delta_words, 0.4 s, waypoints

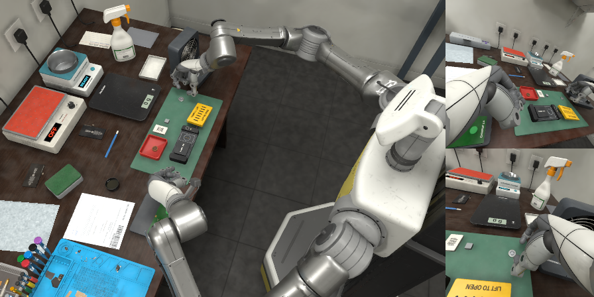R -123 1067 905, -21 94 -27, -80 0 61, 16, tips 16 28 122, 17 74 123, 7 47 80, -11 44 71. L -132 993 546, 19 57 80, 97 0 -23, 0, tips 23 -48 87, 19 -52 135, 6 -47 80, -11 -44 71. Camera 1109, 1 85 53, 100 -1 0

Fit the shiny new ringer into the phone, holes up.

R left 11 down 32 near 8 tipaway 0 open 1t500500500m500500500r500500500 L right 0t500500500i500499500m500500500r500500501
